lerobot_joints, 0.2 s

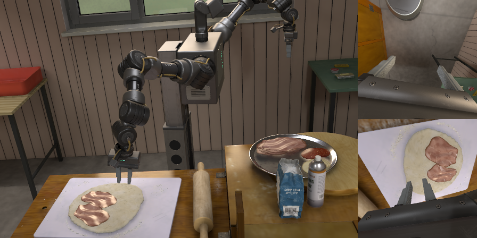R joints 52 133 -102 77 -64 27 -60, -145 -773 158, -17 5 -98, -98 -12 16, 27. L joints 139 36 -125 110 -75 35 157, 478 296 308, 0 0 -100, 0 100 0, 110. Torso joints 766. Base. Camera 378 -1934 978, -22 88 -43, 98 20 -9
{"right_j1.pos": 51.7, "right_j2.pos": 133.2, "right_j3.pos": -101.7, "right_j4.pos": 76.9, "right_j5.pos": -63.9, "right_j6.pos": 27.4, "right_j7.pos": -59.8, "right_grip.pos": 25, "left_j1.pos": 139.0, "left_j2.pos": 35.9, "left_j3.pos": -124.6, "left_j4.pos": 110.2, "left_j5.pos": -74.6, "left_j6.pos": 34.8, "left_j7.pos": 157.1, "left_grip.pos": 100, "t1.pos": 766.4, "forward.pos": 0.0, "left.pos": 0.0, "turn_left.pos": 0.0}

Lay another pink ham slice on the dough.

{"right_j1.pos": 44.3, "right_j2.pos": 132.3, "right_j3.pos": -89.7, "right_j4.pos": 85.7, "right_j5.pos": -66.7, "right_j6.pos": 30.6, "right_j7.pos": -60.2, "right_grip.pos": 25, "left_j1.pos": 139.0, "left_j2.pos": 35.9, "left_j3.pos": -124.5, "left_j4.pos": 110.2, "left_j5.pos": -74.6, "left_j6.pos": 34.9, "left_j7.pos": 157.1, "left_grip.pos": 100, "t1.pos": 766.4, "forward.pos": -0.2, "left.pos": 0.0, "turn_left.pos": 0.0}
